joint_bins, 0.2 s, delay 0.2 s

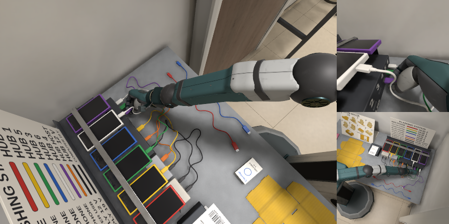R joints -37 96 37 -3 62, 675 505 40, 2 68 -73, 98 -14 -10, 0, tips 8 38 123, 15 61 126, 7 45 62. Torso joints 815. Base. Camera 372 502 719, 27 -16 -95, -64 -77 -5

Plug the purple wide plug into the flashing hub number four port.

128 127 129 128 128 0 128 128 128 128 128 128 128 128 128 128 128 128 128
